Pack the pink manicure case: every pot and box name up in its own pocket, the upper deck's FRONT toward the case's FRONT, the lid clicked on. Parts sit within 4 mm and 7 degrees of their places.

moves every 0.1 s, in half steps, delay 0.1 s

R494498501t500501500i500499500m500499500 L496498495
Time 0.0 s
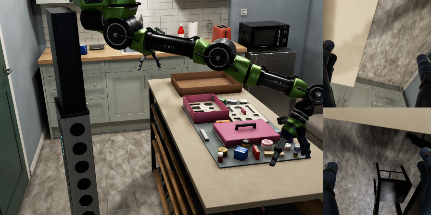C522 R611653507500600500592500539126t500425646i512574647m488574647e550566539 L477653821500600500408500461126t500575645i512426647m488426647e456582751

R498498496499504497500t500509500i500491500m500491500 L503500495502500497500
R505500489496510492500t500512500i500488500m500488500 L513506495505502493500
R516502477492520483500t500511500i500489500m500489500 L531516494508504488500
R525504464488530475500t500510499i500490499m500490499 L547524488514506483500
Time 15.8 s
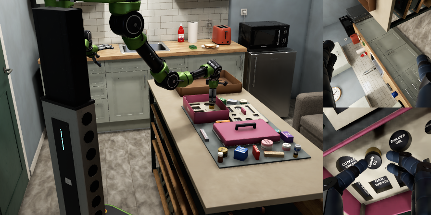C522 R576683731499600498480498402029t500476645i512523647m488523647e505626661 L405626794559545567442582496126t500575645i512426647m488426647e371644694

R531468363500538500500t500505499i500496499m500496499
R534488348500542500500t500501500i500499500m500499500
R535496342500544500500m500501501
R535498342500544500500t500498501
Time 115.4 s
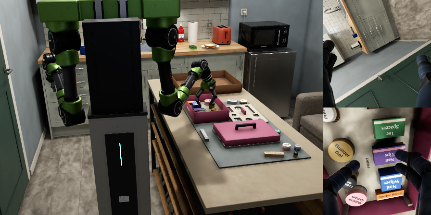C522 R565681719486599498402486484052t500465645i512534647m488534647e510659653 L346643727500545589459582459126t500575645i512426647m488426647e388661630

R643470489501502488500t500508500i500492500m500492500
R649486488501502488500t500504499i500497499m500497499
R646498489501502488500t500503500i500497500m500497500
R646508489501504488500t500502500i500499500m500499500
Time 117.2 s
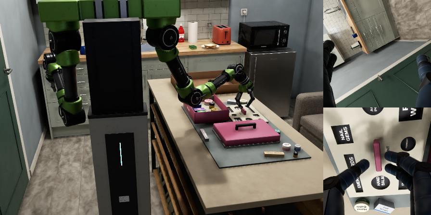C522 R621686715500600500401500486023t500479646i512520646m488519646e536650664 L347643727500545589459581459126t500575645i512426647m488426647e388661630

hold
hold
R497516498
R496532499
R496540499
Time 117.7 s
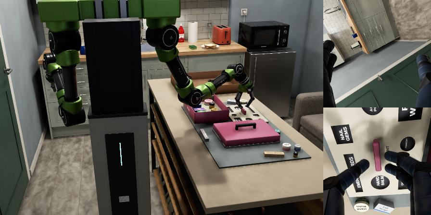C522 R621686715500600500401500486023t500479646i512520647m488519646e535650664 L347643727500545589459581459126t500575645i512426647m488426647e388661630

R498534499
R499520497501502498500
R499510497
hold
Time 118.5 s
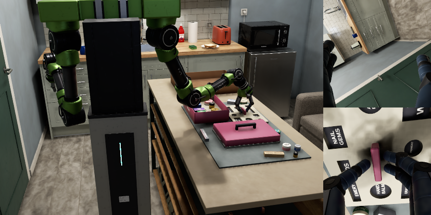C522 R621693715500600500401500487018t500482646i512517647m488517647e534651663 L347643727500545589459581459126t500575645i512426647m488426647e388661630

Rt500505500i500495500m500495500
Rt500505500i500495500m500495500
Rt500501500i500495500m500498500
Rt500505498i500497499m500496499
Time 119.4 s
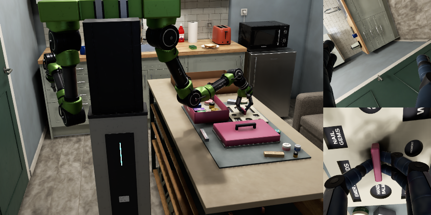C522 R621693715500600500401500487006t500488645i512511646m488511646e534651663 L347643727500545589459581459126t500575645i512426647m488426647e388661630

R499426497i500484493
R497398498
R494384498
R486390500
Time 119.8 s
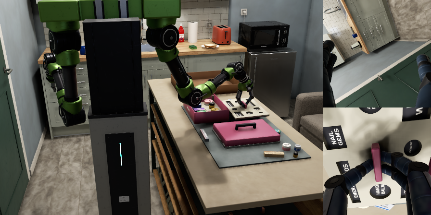C522 R621683715500600500401501487006t500488645i512511646m488511646e536650664 L347642727500545589459581459126t500575645i512426647m488426647e388661630

R466416503499498502500
R441448508
R412474512
R389488516501498503500
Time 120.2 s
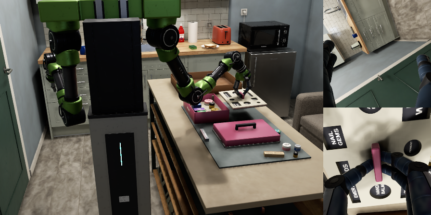C522 R615668717500600500401500486006t500488645i512511646m488512646e537649666 L347642727500545589459581459126t500575645i512426647m488426647e388661630

R377494517
R373498519501498503500
R373498519498498503500
R373498519499498504500
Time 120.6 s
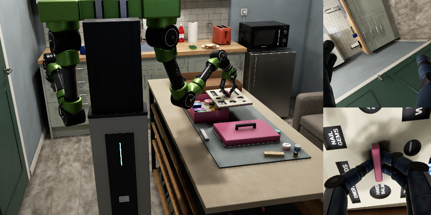C522 R594667720499600500401499485006t500488645i512511646m488512646e526654664 L347643727500545589459581459126t500575645i512426647m488426647e388661630

R374498518499498504500
R379502517
R395512515501498503500
R419524512501498503500
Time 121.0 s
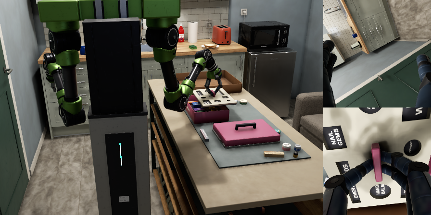C522 R575667723498600500401498484006t500488645i512511646m488512646e516657661 L347643727500545589459581459126t500575645i512426647m488426647e388661630

R449530507
R474528502
hold
R497508498
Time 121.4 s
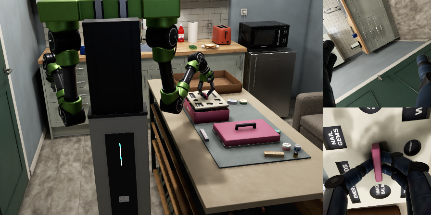C522 R564673725497600500401497484006t500488645i512512646m488512646e511658658 L346643727500545589459581459126t500575645i512426647m488426647e388661630

hold
Rt500519491i500483492m500483492
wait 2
R501498498499500502500
R501500498498500503500
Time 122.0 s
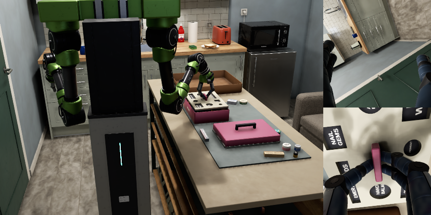C522 R564673725497600500401497484006t500488645i512511646m488512646e511659657 L347643727500545589459581459126t500575645i512426647m488426647e388661630

R501502498
R501506498501500503500
R501508498
R499510497
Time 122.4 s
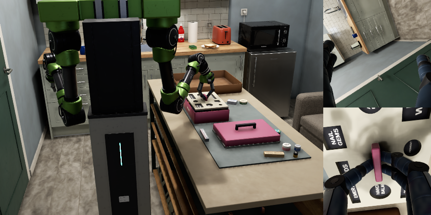C522 R564674726495600499402495484006t500488645i512511646m488512646e511658658 L347643727500545589459581459126t500575645i512426647m488426647e388661630

R499512497
R499514497
R499514497
R499510497
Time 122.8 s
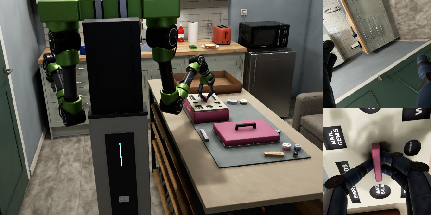C522 R564677726494600499402494484006t500488645i512511646m488512646e511659657 L347643727500545589459581459126t500575645i512426647m488426647e388661630

hold
R500500500
hold
hold
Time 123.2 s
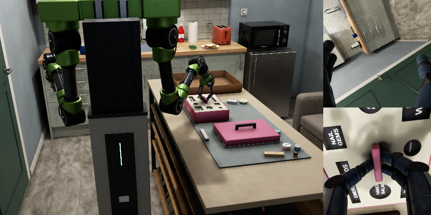C522 R564679726494600499402494484006t500488645i512511646m488511646e510659656 L347643727500545589459581459126t500575645i512426647m488426647e388661630

hold
R499498497t500514494i500487494m500487494
Rt500505498i500495498m500495498
Rt500499500i500501500m500501500
Rt500498500i500502500m500502500
Rt500497500i500503500m500503500
Rt500497500i500503500m500503500
Ri500503500
Rt500498500m500502500
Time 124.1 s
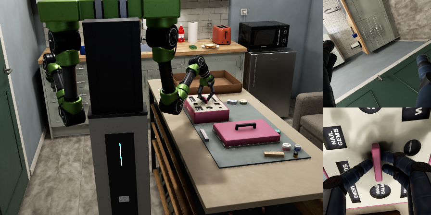C522 R564678726494600499402494484015t500484645i512516647m488516647e510659656 L346643727500545589459582459126t500575645i512426647m488426647e388661630

R499496497i500502500m500502500
R499484494t500499500
R497470486t500496501i500504500m500504500
R493456464t500493501i500506500m500506500
R490450437t500494500
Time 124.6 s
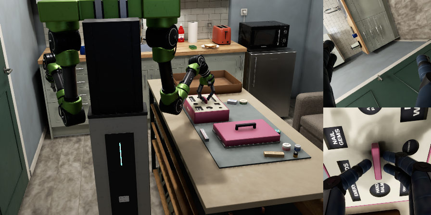C522 R564676725495600499402495484019t500482645i512518647m488518647e510659656 L346643727500545589459581459126t500575645i512426647m488426647e388661630

R486460403499500497500
R482478378
R477492360499502497500
R476498355499502497500
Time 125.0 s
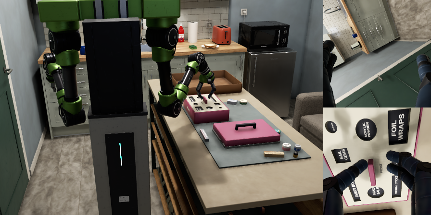C522 R562670711496600500401496484030t500476645i512523647m488523647e507660648 L347643727500545589459581459126t500575645i512426647m488426647e388661630

R477504353499502497500
R479512354499502497500
R489530364499502497500
R498546375499502497500
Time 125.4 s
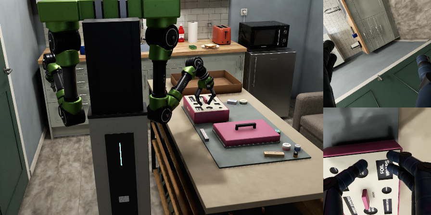C522 R558670686497600500401497485030t500476645i512523647m488523647e492660630 L346643727500545589459582459126t500575645i512426647m488426647e388661630

R497564381498502496500
R488574387
R474576400499502497500
R469570418
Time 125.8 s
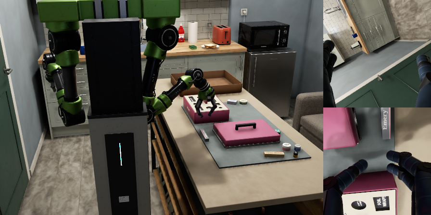C522 R557680665499600500401499486030t500476645i512523647m488523647e471655622 L346643727500545589459582459126t500575645i512426647m488426647e388661631

R477554445
R489538470
R498520489
hold
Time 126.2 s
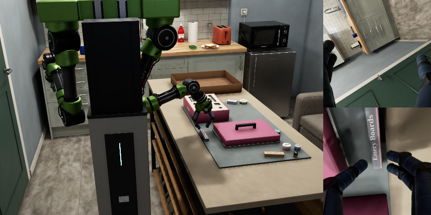C522 R552690654499600500401500486030t500476645i512523647m488523647e455648623 L346643727500545589459582459126t500575645i512426647m488426647e388661631

hold
hold
hold
hold
R503500499
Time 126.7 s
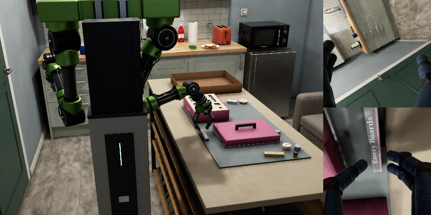C522 R552691654500600500401500486030t500476645i512523647m488523647e455648623 L346643727500545589459582459126t500575645i512426647m488426647e388661631

R506502499
hold
hold
hold
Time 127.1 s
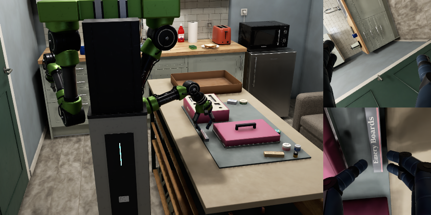C522 R553692654500600500401500486030t500476645i512523647m488523647e455648623 L346643727500545589459582459126t500575645i512426647m488426647e388661631

hold
R501512498501500498500
R501524498
R501530498
R501528498t500504500i500495500m500495500
